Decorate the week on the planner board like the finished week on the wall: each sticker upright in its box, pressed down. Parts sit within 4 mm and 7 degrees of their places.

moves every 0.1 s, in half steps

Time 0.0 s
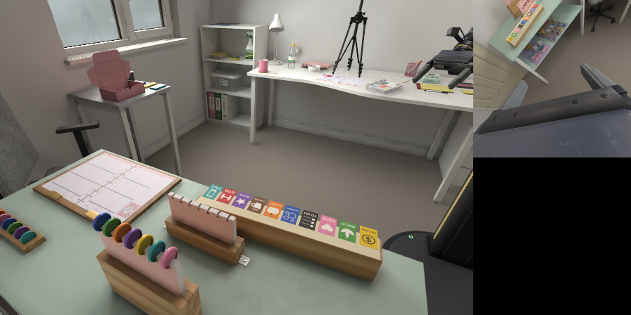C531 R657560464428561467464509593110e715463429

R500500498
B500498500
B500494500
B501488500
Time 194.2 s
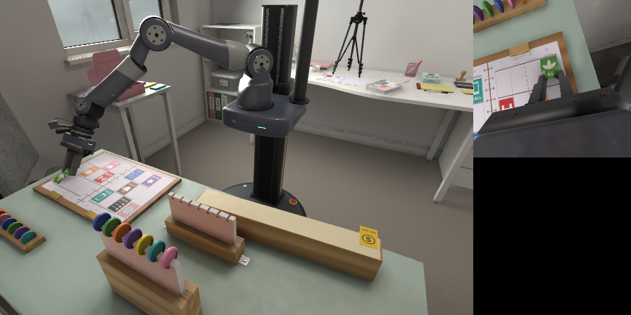C531 R353622423471578445411499546030e431522476

R502498501
hold
hold
hold
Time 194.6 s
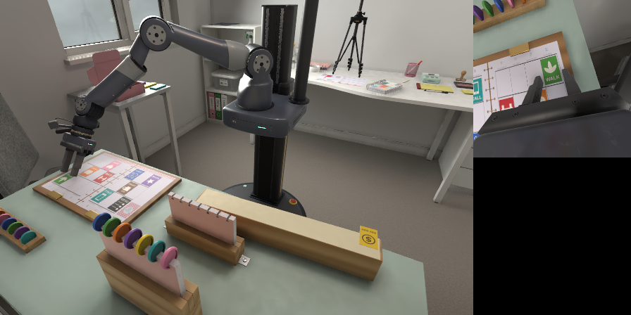C531 R353623424471578445411499546042e431522476

R502494501
R502490501
R503488500
hold
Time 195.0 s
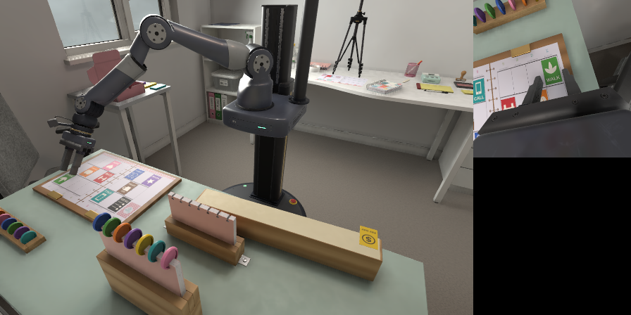C531 R353621423471578445411499546042e432521476

hold
hold
R498498499500502500460
R495498496498502499460
R498500496498502499460
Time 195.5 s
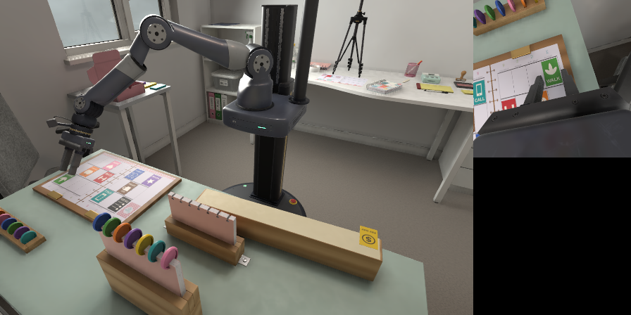C531 R352621423471578445411499547033e432521476

R498504499500502500467
R498512499
R500520500
R503514500
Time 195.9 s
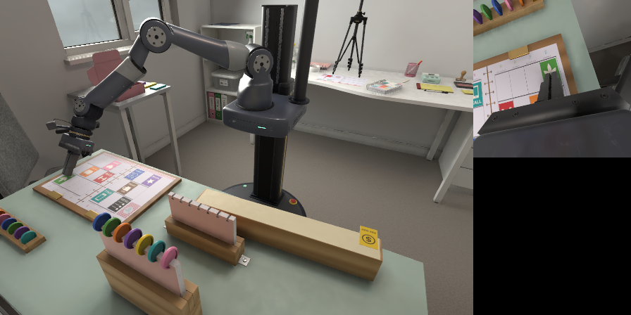C531 R352623422470578445412500547002e431523475

R503510500501500498500
R503502500
R501494496
R495492485
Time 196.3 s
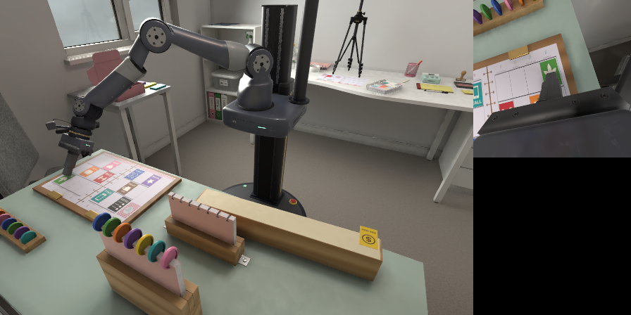C531 R352623422471579446412500547000e431523475

R490494478
R493508483
R497514492
R500512497
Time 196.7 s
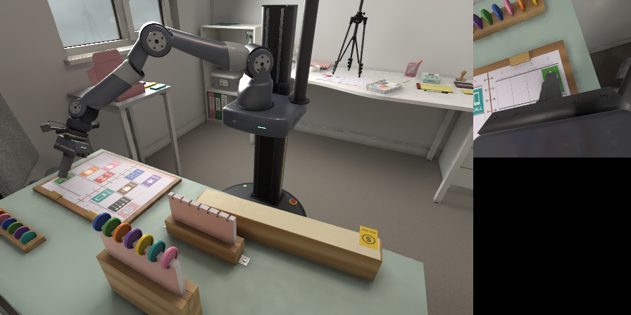C531 R350623419470578445412500547000e431526474

R501510498
R500502497
R498494493
R493492483
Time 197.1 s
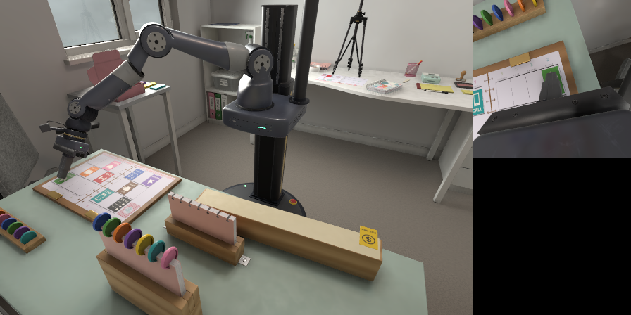C531 R350623418471579446412500547000e431526473

R490494478
R492506485
R495514493
hold
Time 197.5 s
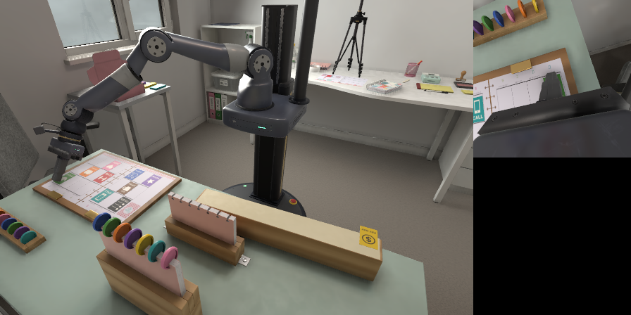C531 R348623415470578445412500547000e431530472

hold
R503498500
R506486500
R524478491498502496500
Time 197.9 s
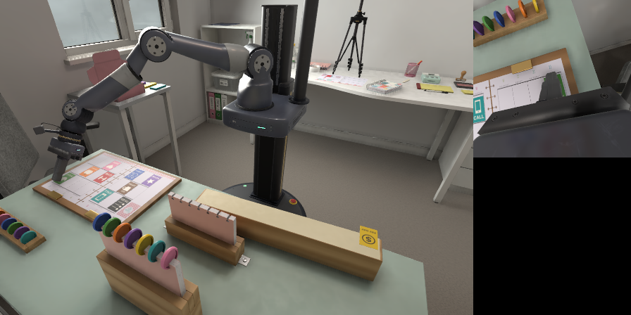C531 R348622414471579446412500547000e431529472

R546476481498504493540
R567470463497502492540
R580462448497502492540
R582456439495502493500
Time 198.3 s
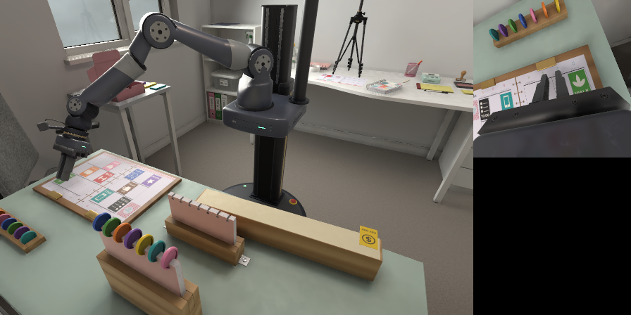C531 R361616407474579444413506549020e437517467

R576454437494502495500
R575452435493502496500
R575454435493500496500
R576454437491500498500
